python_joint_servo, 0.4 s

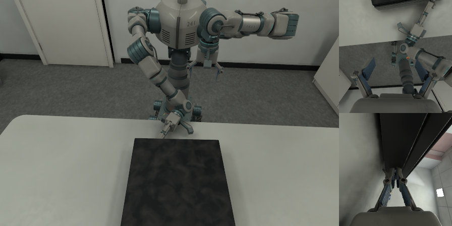R joints 102 -15 -142 80 -147 96 -141, 633 7 41, 93 -35 -10, 17 18 97, 2. L joints 126 37 -95 99 113 -98 63, 485 153 273, 0 0 -100, 0 -100 0, 96. Torso joints 231. Base. Camera 1169 134 750, -70 -11 -71, -18 98 2
right.servo_j([1.788, -0.265, -2.470, 1.394, -2.558, 1.670, -2.468])
right.gripper.move(0.002)
left.servo_j([2.208, 0.650, -1.660, 1.732, 1.979, -1.709, 1.094])
left.gripper.move(0.096)
torso.move(0.231)
base.move(0.000, 0.000, 0.000)

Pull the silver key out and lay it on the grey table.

right.servo_j([1.793, -0.262, -2.468, 1.402, -2.556, 1.661, -2.473])
right.gripper.move(0.000)
